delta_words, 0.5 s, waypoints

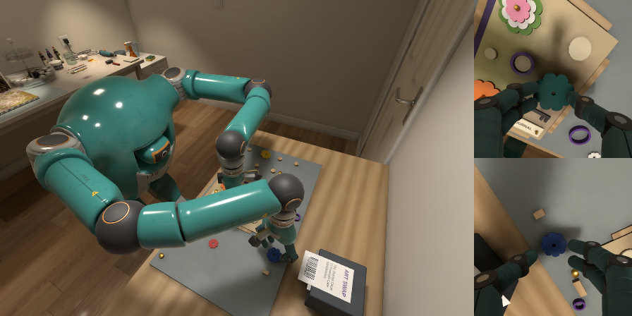R 84 583 282, 0 100 0, -60 0 80, 38, tips 0 -28 145, 12 27 146, -12 27 147. L -26 585 434, 0 100 0, 3 0 -100, 34, tips 0 25 145, 12 -26 147, -12 -27 146. Base. Camera 641, -2 67 74, 100 3 0

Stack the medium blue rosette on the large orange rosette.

R down 8 away 1 close 5t500503500i500498500m500497500 L left 1 down 11 cw 1 close 15t500495499i500504499m500503499
